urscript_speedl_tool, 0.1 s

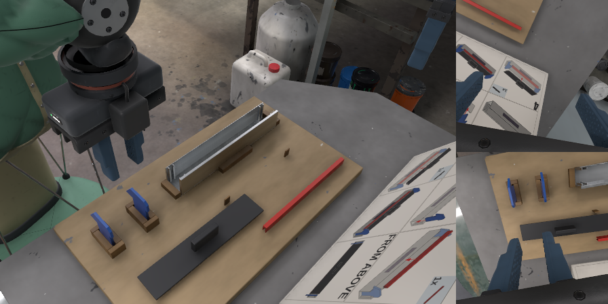R -109 363 305, 0 100 0, 66 1 75, 26. L 299 299 494, 0 100 0, 53 0 85, 110. Camera 581, 3 75 67, 100 -5 0

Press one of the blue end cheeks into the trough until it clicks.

speedl(in_tool([0.088, 0.086, 0.174, 0.03, -0.10, 0.14]), a=5) # right
rq_move(195) # right
speedl(in_tool([0.000, 0.000, 0.000, 0.00, 0.00, 0.00]), a=5) # left
rq_move(0) # left
